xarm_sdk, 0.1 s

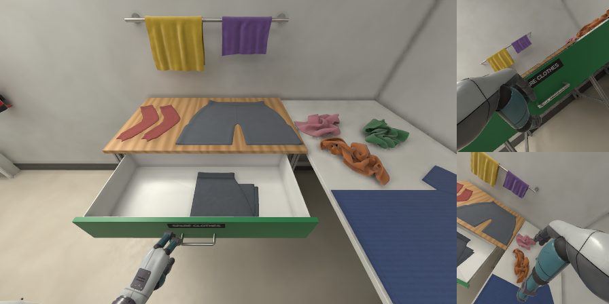R 553 -460 717, 0 0 -100, 100 0 0, 119, tips 21 -14 152, 30 130 154, 6 130 155. L 418 186 57, 58 -12 -80, -78 21 -59, 40, tips 22 -28 153, 30 -88 154, 5 -89 154. Base. Head 0 42. Camera 236 0 673, 74 0 -67, 0 -100 0
right.set_servo_cartesian([553.4, -460.2, 716.6, 180.0, 0.0, 90.0])
right.set_gripper_position(850)
right.move_thumb(21.3, -13.6, 151.9)
right.move_index(29.9, 129.6, 153.6)
right.move_middle(5.7, 130.3, 154.5)
left.set_servo_cartesian([417.6, 185.6, 57.5, -143.6, 1.3, -103.9])
left.set_gripper_position(283)
left.move_thumb(21.8, -28.1, 152.8)
left.move_index(29.9, -87.8, 154.1)
left.move_middle(5.4, -88.6, 154.3)
base.move(0.0, 0.0, 0.0)
head.move(0.0, 42.1)

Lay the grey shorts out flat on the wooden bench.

right.set_servo_cartesian([553.3, -460.5, 716.8, 180.0, 0.0, 90.0])
right.move_thumb(21.2, -13.5, 151.9)
left.set_servo_cartesian([417.5, 235.7, 57.8, -147.6, 0.6, -110.0])
left.set_gripper_position(284)
left.move_thumb(21.8, -28.3, 152.8)
left.move_index(29.9, -87.4, 154.1)
left.move_middle(5.4, -88.1, 154.3)
base.move(0.1, 0.0, 0.0)
